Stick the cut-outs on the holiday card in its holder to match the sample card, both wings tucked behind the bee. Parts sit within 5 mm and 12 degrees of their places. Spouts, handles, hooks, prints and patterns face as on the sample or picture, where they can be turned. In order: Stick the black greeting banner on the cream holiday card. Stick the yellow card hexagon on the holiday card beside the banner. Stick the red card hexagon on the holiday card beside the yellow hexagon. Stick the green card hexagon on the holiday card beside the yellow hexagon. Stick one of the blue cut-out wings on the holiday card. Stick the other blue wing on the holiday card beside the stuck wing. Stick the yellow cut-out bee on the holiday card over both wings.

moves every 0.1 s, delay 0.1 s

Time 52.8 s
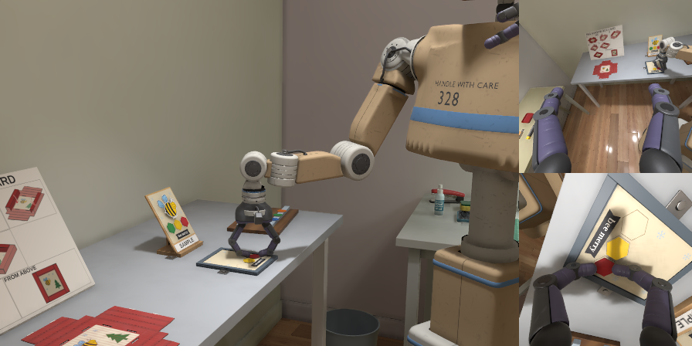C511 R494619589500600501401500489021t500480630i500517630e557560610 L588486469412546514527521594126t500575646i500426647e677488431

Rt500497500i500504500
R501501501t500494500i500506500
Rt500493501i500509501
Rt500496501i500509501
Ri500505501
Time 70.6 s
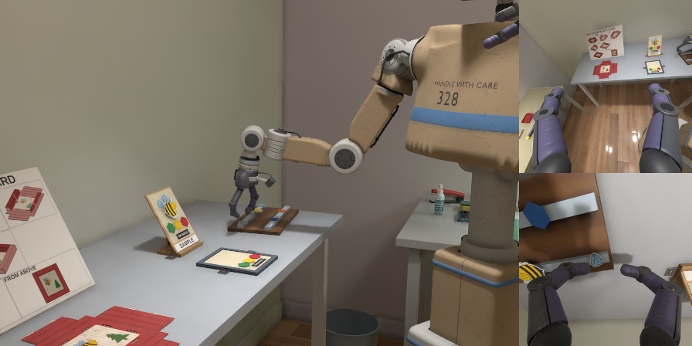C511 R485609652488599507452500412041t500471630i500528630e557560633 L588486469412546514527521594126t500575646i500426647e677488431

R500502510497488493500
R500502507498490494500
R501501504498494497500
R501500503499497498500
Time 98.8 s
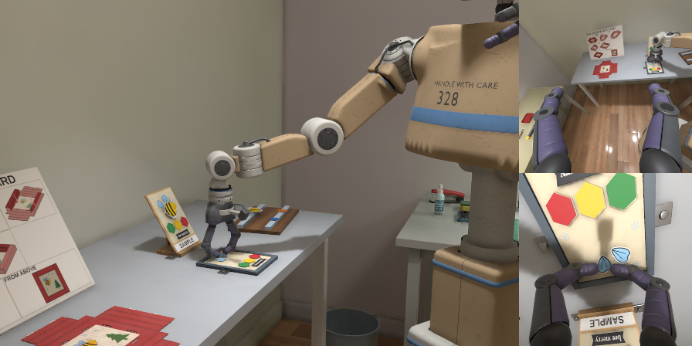C511 R474619591500600501436500423016t500482630i500514630e538544607 L588486469412546514527521594126t500575646i500426647e677488431

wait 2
Rt500501500i500498499
Rt500501500i500499500
Rt500498500i500502500
Rt500495500i500505500
Rt500494501i500508501
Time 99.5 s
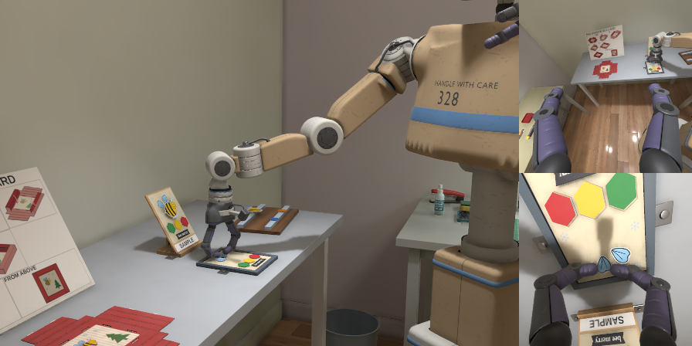C511 R474619591500600501436500423017t500481629i500514629e538544607 L588486469413546514527521594126t500575646i500426647e677488431

R501500501t500497501i500510502
Rt500498501i500506501
Ri500505501
Rt500499501
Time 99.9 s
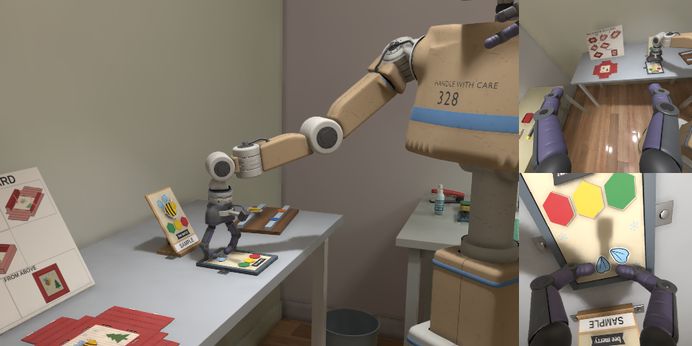C511 R473619591500600501436500423029t500477629i500523630e537543607 L588486469412546514527521594126t500575646i500426647e677488431

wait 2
Ri500502502
Rt500500501i500502501
Rt500499501i500503501
R502499501t500495502i500506502
R502496501t500490502i500509502
R502493502t500490502i500509502
R502489504499500502500t500492501
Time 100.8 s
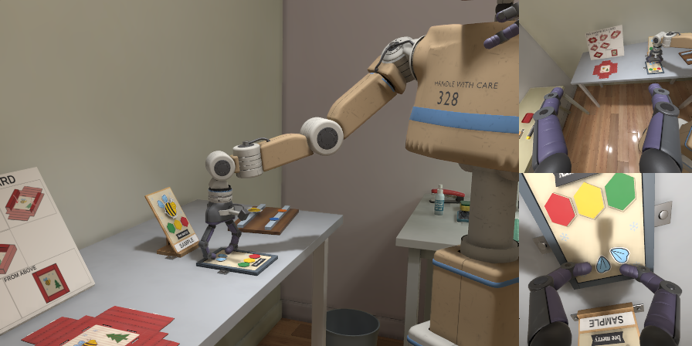C511 R474618591500600501436501423045t500469632i500531632e538544608 L588486469413546514527521594126t500575646i500426647e677488431

R503486507499500505500t500497501
R506485515500500509500t500499500
R508484525501500514500
R510484535502500517500
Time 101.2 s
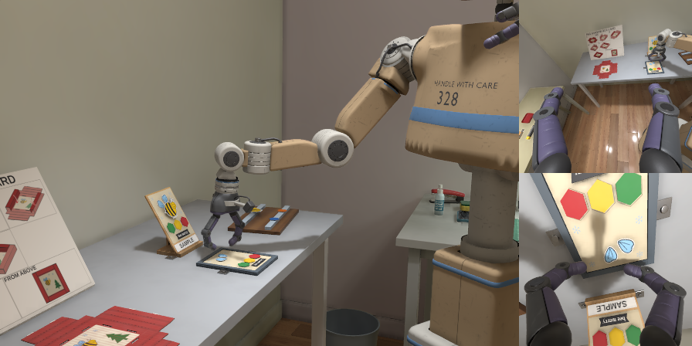C511 R475612597486599501437492423051t500466632i500533632e549556613 L588486469413546515527521594126t500575646i500426647e677488431

R512485544503500518500
R513487550505500518500
R513488552507500518500
R512491551509500516500
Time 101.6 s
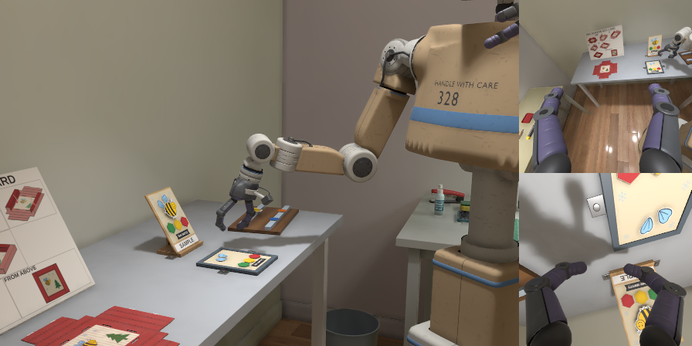C511 R479607614463593506440481422051t500466632i500533632e564564624 L588486469413546515527521594126t500575646i500426647e677488431

R512493552511501515500
R512495551510501510500e526497540
R512498550509502503500e518498523
R510499551507502496500e508501503
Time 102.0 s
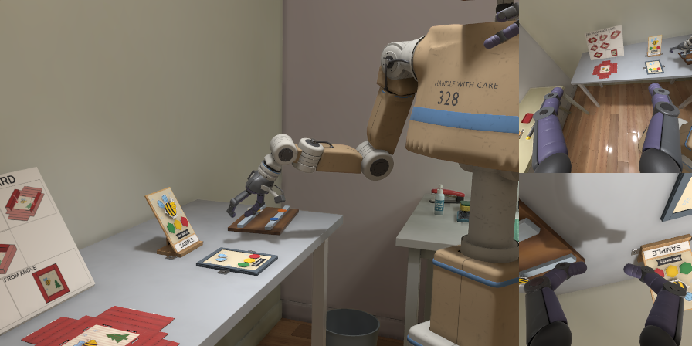C511 R484604639448583520442484420051t500466632i500533632e580565644 L588486469413546515527521594126t500575646i500426647e677488431

R509500552503502488500e494503487
R510502553500502483500e480501481
R510504553497501482500
R510505552495501482500
